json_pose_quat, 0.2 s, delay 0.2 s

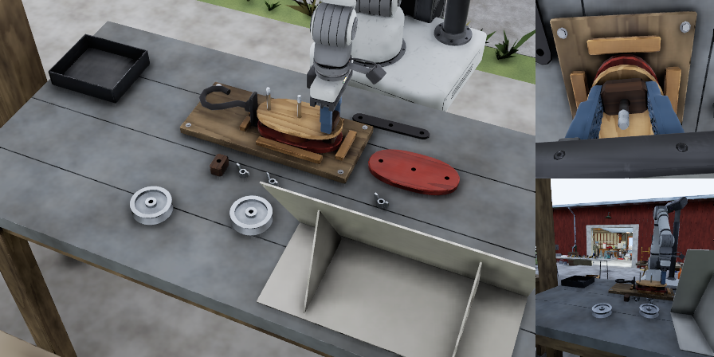R 431 95 902, 0 0 -100, 99 17 0, 39. Base. Camera 1413 615 1932, -56 -39 -73, -53 84 -4
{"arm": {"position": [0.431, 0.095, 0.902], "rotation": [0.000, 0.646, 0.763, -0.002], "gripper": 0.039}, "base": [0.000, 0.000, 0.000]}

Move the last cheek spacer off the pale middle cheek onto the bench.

{"arm": {"position": [0.431, 0.095, 0.935], "rotation": [0.000, 0.646, 0.763, -0.001], "gripper": 0.027}}
